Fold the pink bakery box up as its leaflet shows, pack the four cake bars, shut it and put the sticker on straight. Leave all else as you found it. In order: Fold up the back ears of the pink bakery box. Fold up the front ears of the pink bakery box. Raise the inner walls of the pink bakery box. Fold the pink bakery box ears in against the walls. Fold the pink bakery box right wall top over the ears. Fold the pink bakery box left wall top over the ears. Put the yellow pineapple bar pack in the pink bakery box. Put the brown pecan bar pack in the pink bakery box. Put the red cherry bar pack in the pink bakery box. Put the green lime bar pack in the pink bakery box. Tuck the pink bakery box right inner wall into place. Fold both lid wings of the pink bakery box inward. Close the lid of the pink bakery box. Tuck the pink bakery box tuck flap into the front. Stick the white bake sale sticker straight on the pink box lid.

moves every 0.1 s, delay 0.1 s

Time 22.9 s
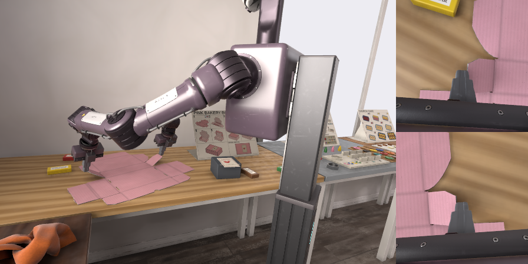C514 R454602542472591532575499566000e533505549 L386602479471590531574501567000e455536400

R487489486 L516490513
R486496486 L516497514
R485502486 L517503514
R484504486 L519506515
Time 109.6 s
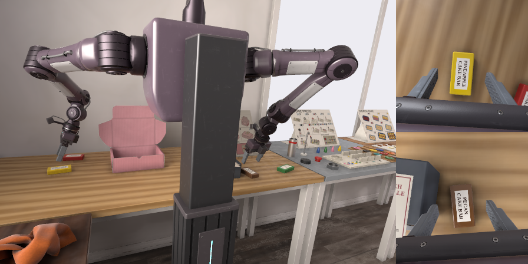C514 R571598517483592535590500543080e619481450 L346598496466592480450500586079e371496447

hold
R501508498500499500496e502501513 L500507500500500500496
R500517498e504501527 L500517501
R500524500500499500500e504503539 L500524501
R500526500e502504546 L500526501
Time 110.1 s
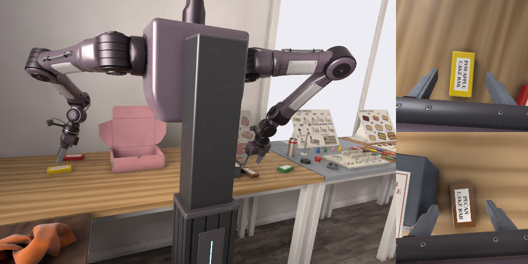C514 R571603517483592535590500544080e620482460 L346603496466592480450500586079e373499449

R500521499e500505537 L500522500500500500496
R501515498500500500496e499505525 L500515499
R501509498e499502518 L500508498501500500496
R500504498501500500496e498502514 L500504498
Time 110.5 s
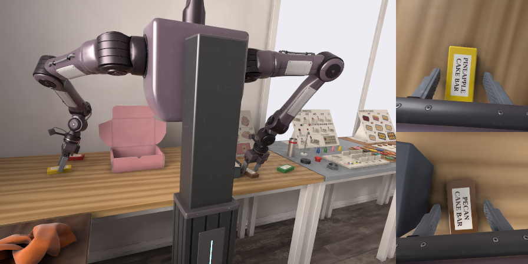C514 R571612517483592535590500545072e619484473 L346612497466592480450501586068e375503452

R499501499 L500502498500500500496
R500501499500500500496
R500500500
R500499500500500500496 L500499500500500500496
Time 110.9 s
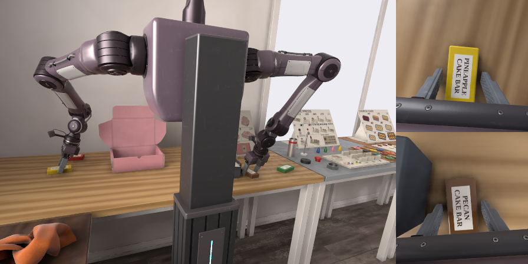C514 R571613517482592535590500545064e619484475 L346613496466592480449501586064e375503452

hold
R500499499500500500496 L501499499501500500496
hold
R500500499500500500496 L500500499500500500496
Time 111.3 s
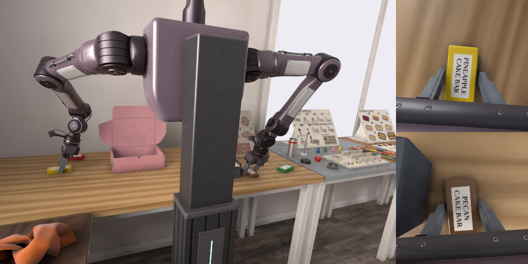C514 R571613517482592535590500545056e619484475 L346613496466592480449500586056e375503452

R500500499
R500499499500500500496 L500500499500500500496
R500499499 L500499499
R500499499500500500496 L500499499500500500496
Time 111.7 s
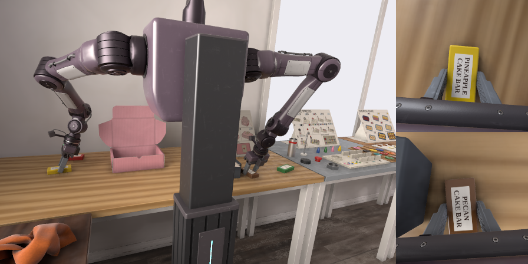C514 R571613517483592535590500545048e619484475 L346613496467592480449501586048e375503452

hold
hold
R500500499
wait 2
R500482499e501487487 L500481499
R499463501e500475476 L502463499500502500500
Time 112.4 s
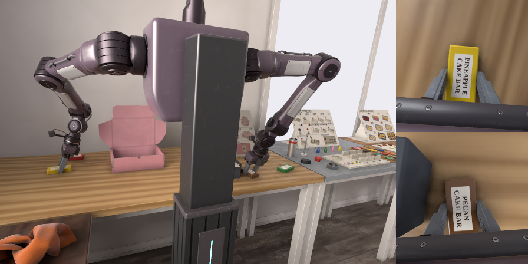C514 R570610517482592535590500545048e619482472 L346610497466592480450501586048e374502451

R495453509e499472473 L513454500500508500500
R488452522 L527454503500516500500
R478461535 L542464508500526500500
R469473543500501500500 L553476513500533500500
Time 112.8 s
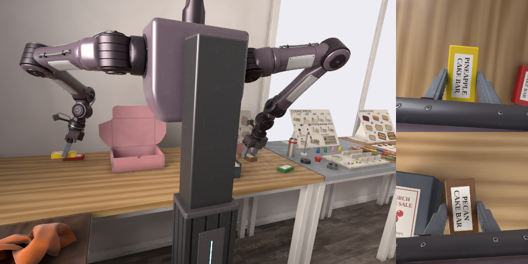C514 R565590526483592535590500545048e619474465 L358591498463592490472500596048e370492443

R460480543 L557482517499536500500e500490503
R453484537500501500500 L557484518499536500500e502490509
R446489526 L556487517500535500500e503493511
R441493516501501500500 L555490517500535499500e504496513
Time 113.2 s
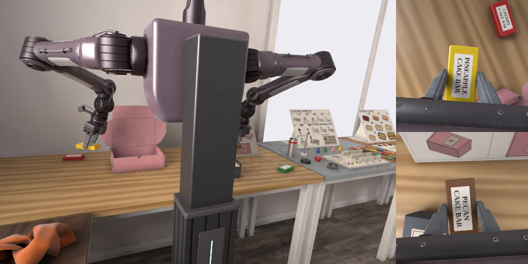C514 R544584542483592535590500543048e616485486 L383584507462592510528501596048e370488446

R438497508501502500500 L553494519500536499500e505498515
R437500503 L552498521500536500500e507501518
R437501500500501500500 L551503524501535500500e510503519
R437503498500502500500 L547508525501534499500e508502518
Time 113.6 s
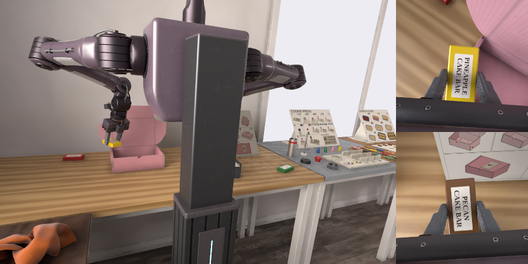C514 R516584545484592536591500541048e599496514 L407583517473592529574501567048e374488454

R437502497500502500500 L538509521500529499500
R439500498500502500500e433510542 L527508516500521499500
R449498498e442502530 L514504508501511499500
R462498498e457503517
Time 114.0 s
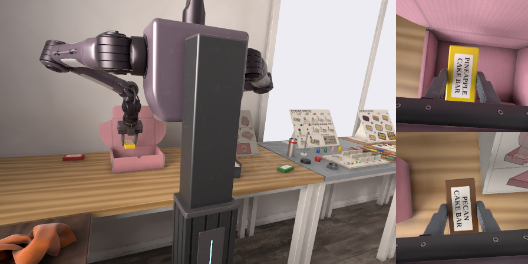C514 R491584545485592536592500539048e572501532 L419587525484592536592500539048e377489459

R480498497 L500499498
R495499498 L501499498500500500500
hold
L501499500
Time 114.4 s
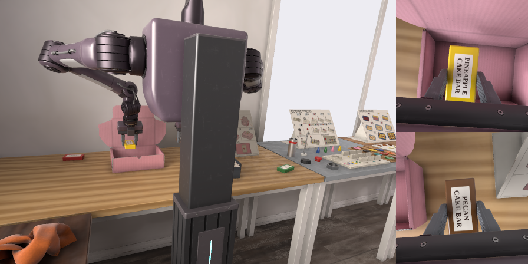C514 R485584544485592536592500539048e566502534 L419587524485592536592500539048e376489458

hold
R500499499
L500505500
L499514502
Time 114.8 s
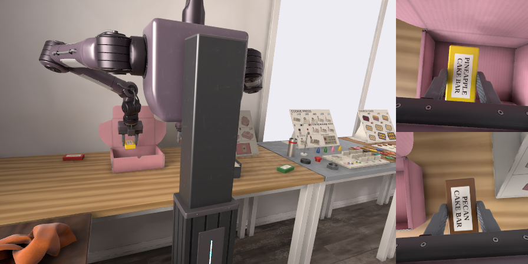C514 R485584544485592536592500539048e567502534 L419588525485592536592500539048e377490459

L499523504
L498530505500501500500
L498534504
L499535502
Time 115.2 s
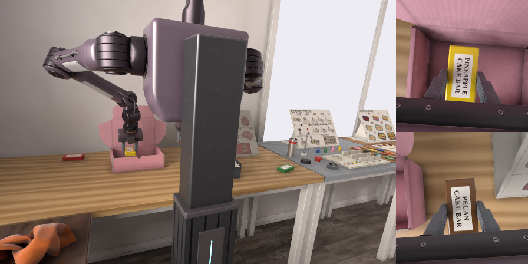C514 R485584544485592536592500539048e567502534 L418601527485592536592500538048e379496461

L500530499
L501520499
L500511499
L500506499e504501505
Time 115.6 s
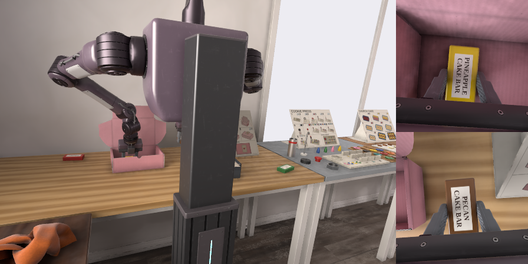C514 R485584544485592536592500539048e567502534 L418611528485592536592500538048e381502463

L501503499500500500511e504500505
hold
hold
hold
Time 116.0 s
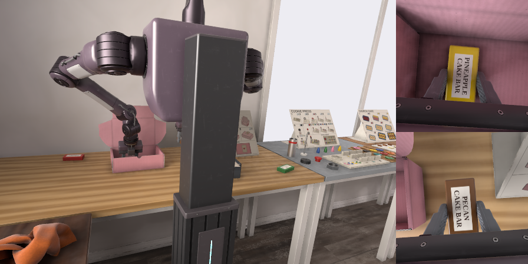C514 R485584544485592536592500539048e567502534 L418612528485592536592500538050e381502464

hold
hold
R491498496 L500485498
R474497492500501500500 L501460497
R462497489e452494511 L499443495500500500540
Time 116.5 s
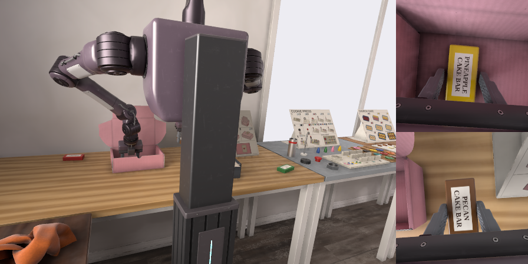C514 R482584543485592536592500539048e560503535 L418607527485592536592500538059e379498462

R458497488e446484510 L496440490501500500540
R459497489e449482506 L484453485502502501540
R460498488e452488501 L464475480504504502540
R460499489e453489497 L449494480505505502540
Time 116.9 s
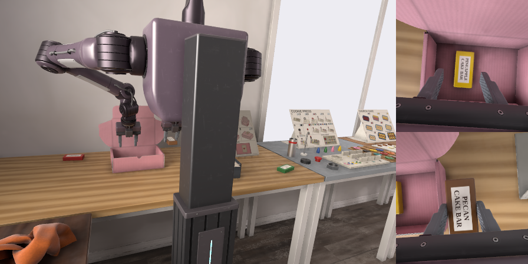C514 R464584539485592536592500538048e537497538 L413585523485591539593500536075e371488447

R460501488e455494493 L442503485505505502527
R460502489e460501491 L441507491504504502500
R462505490e461506487 L441508496503503501500
R467506492 L442508501503503501500
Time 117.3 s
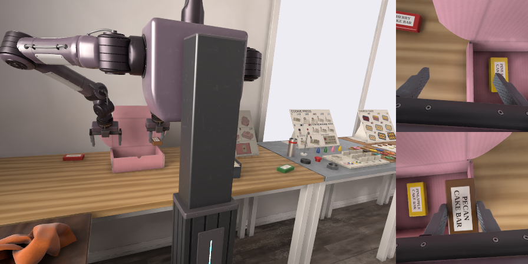C514 R445585534486592536592500538048e518496533 L387587517486588546595500530110e366488425

R474506494 L443508506
R484504496 L444507512502502501500
R495501498 L446505520502502501500
L450503528502501501500e503502530
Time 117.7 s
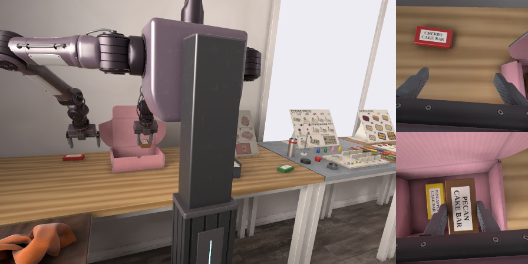C514 R435587531485592536592500538048e511498530 L360591521487586549596500526110e366489425

L455500536502501501500
L466505533
L481515521501501500500
L493516509
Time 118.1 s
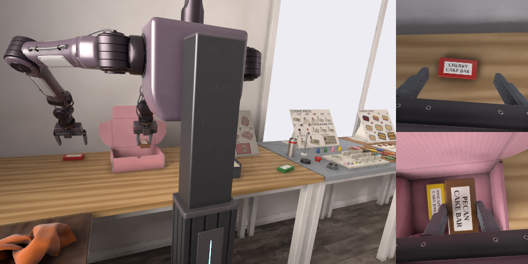C514 R435587532485592536592500538048e511498530 L343593534487585551597500525110e368491437

R501498498 L499507501
L502500499
hold
hold
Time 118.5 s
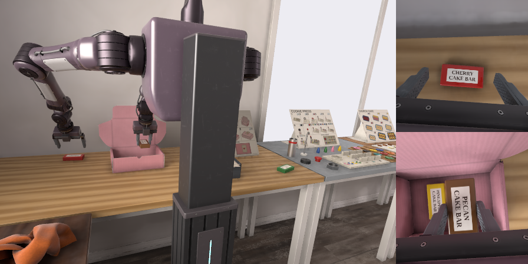C514 R435587531485592536592500538048e511498530 L341598536487585552597500524110e369494441

hold
hold
R503499500 L502499499
R503499500 L503498499
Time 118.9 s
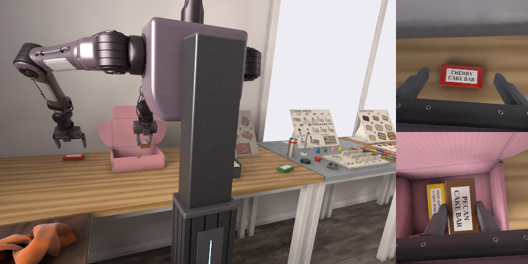C514 R435587532485592536592500538048e511498530 L341598536487585551597500524110e369494441

hold
hold
hold
R500509501 L501507501
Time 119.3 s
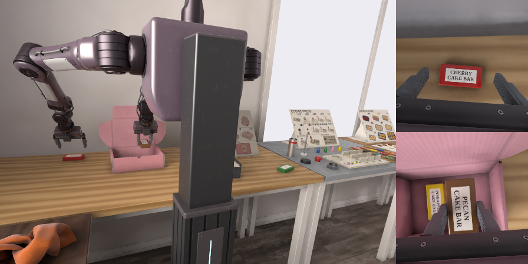C514 R435587532485592536592500538048e511498530 L341598536487585551597500524110e369494441

R499520503 L501516502
R499528505 L502524501
R499533506 L501525501
R500535503 L501521499
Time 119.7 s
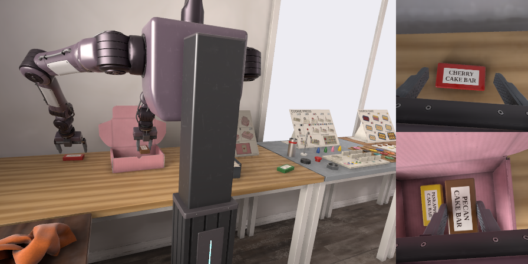C514 R434599534486592536593500538048e510504528 L341608537488585551597500524110e372500446

R501533500 L502514499
R502524500 L502507499
R501515499 L501503499
R501508499 L501501499
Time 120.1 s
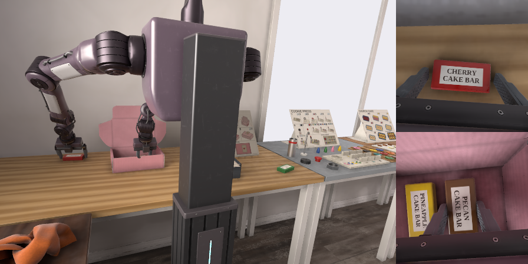C514 R434611534485592536592500538048e508510525 L341612537487585551597500524110e373504447

R501504499500500500511
R502501500
R502500499
hold
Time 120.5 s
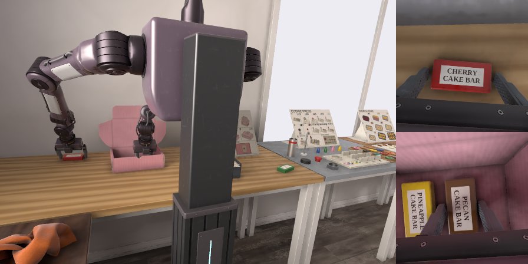C514 R434613534485592536592500538059e508511524 L341613537487585551597500524110e373504448

R501495499
R502472498
R504448497500500500540
R510440495500500500540e512470515
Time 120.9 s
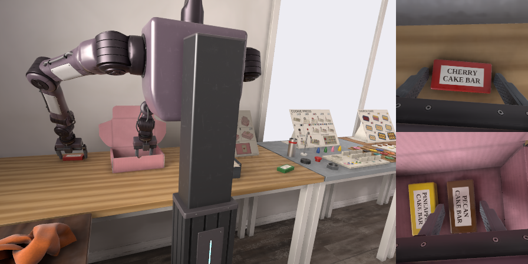C514 R435601534485592536592500538073e510505528 L341613537487585551597500524110e373504448

R521445493500499500537e517469515
R539464497500498500500e533479517
R556485502500497500500e549489517
R564497504500496500500
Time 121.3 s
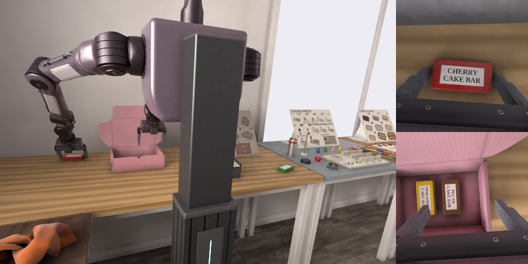C514 R450585533484592536591500541110e526495536 L341613537487585551597500524110e373504447

R565501504500496500500
R564502504500497499500
R563501503500498499500
R563501503500498500500
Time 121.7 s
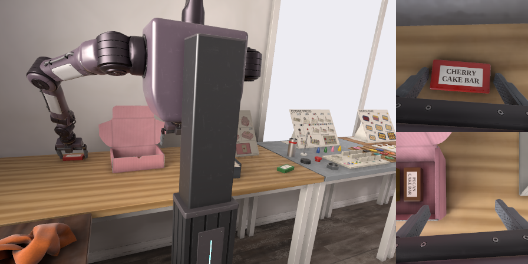C514 R479585535482592535589500546110e555493538 L341613538487585551597500524110e373504447

R564501504500498500500e572492480
R565501503500498500500e573492469
R564501503500498500500e574494459
R564502502500498500500
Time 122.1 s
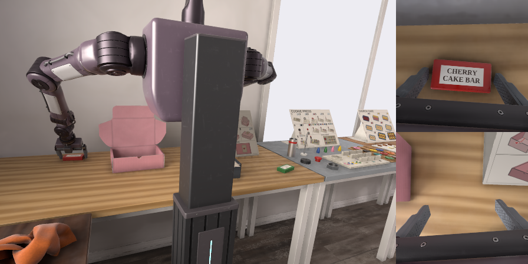C514 R507586537481592534587500549110e589490524 L341613537487585551597500524110e373504447

R563502502500498500500
R564502501500498500500
R564502501500498500500
R564502500500497500500
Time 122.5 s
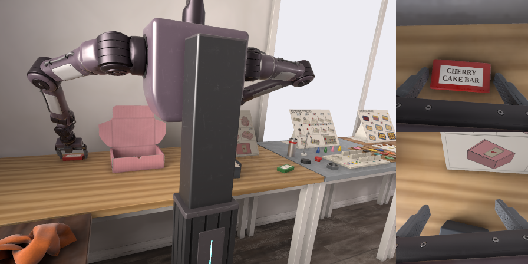C514 R535587538480592534586500551110e614490492 L341613537487585551597500524110e373504448

R564502500500497500500e518498432
R563503499500498499500e509499442 Le502499505
R563503498500497499500e503497452
R563503498500497500500e500494462
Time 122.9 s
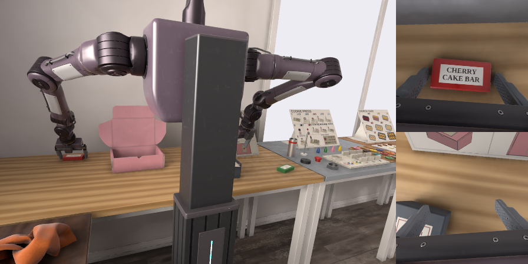C514 R563588539478592533583500555110e620488464 L341612538487585552597500524110e373504448

R564504497500497500500e499494471
R563503498500497500500e498494482
R562503497500497500500e499495488
R562503497500498499500e500496493
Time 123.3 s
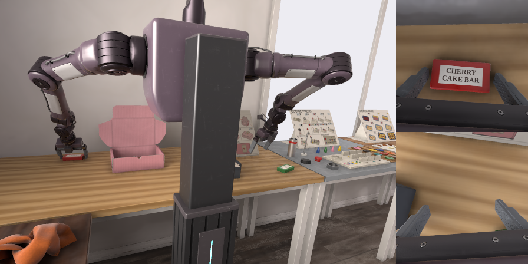C514 R591590538476592531581501559110e619486453 L341613537487585551597500524110e373504448

R562504497500498499500e501495501
R562504497500498500500e501496509
R559506498500498500500e502501513
R542515498
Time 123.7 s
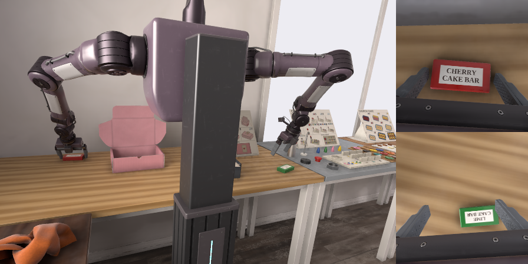C514 R619592537475592530579501562110e619485456 L342613537487585551597500524110e373504448

R522520499 L500499499500500500496
R508513499
R501504498
hold
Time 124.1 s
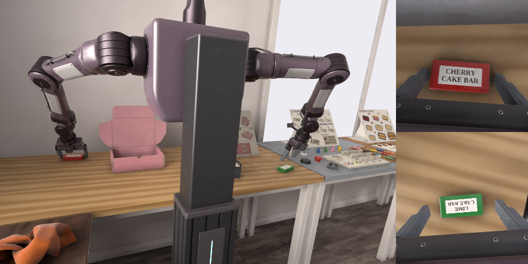C514 R625598538475592530578501562110e620486460 L342612538487585551597500524107e373504448

L499500498500500500496
hold
L501499499500500500496
hold
